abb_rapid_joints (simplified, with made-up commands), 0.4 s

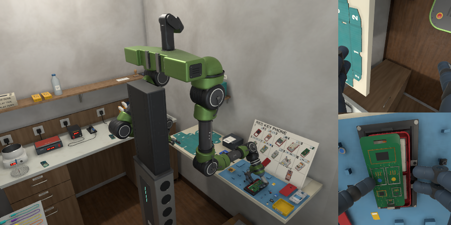R joints 0 -7 95 -41 -87 -90, 415 -293 923, 0 -2 -100, -3 100 -2, 49, tips 0 -34 129, 12 31 130, -12 31 130. L joints 8 -56 137 0 -94 0, 160 232 1010, 45 6 -89, -88 -13 -45, 126, tips 0 75 145, 12 -74 147, -12 -74 147. Torso joints 831. Base. Camera -585 -946 1931, 49 77 -41, 83 -55 -6
T_ROB_R: MoveAbsJ [-0.5,-6.9,94.8,-41.1,-87.5,-89.7], v10, fine, tool0;
T_ROB_R: g_MoveTo 48.7;
T_ROB_R: Set_thumb [0.0,-34.3,129.1];
T_ROB_R: Set_index [11.5,31.4,130.3];
T_ROB_R: Set_middle [-11.5,31.5,130.3];
T_ROB_L: MoveAbsJ [7.8,-56.0,137.1,0.0,-94.1,0.3], v10, fine, tool0;
T_ROB_L: g_MoveTo 126.1;
T_ROB_L: Set_thumb [0.0,75.2,145.4];
T_ROB_L: Set_index [11.5,-74.1,146.5];
T_ROB_L: Set_middle [-11.5,-74.1,146.5];
Set_torso [830.9];
Set_base [0.0,0.0,0.0];

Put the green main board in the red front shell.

T_ROB_R: MoveAbsJ [-0.5,-6.9,94.7,-41.1,-87.4,-89.7], v10, fine, tool0;
T_ROB_R: g_MoveTo 41.8;
T_ROB_R: Set_thumb [0.0,-27.8,129.1];
T_ROB_R: Set_index [11.5,26.5,130.3];
T_ROB_R: Set_middle [-11.5,26.5,130.3];
T_ROB_L: MoveAbsJ [7.6,-56.0,137.1,0.0,-94.1,0.5], v10, fine, tool0;
Set_base [-0.2,0.1,0.0];
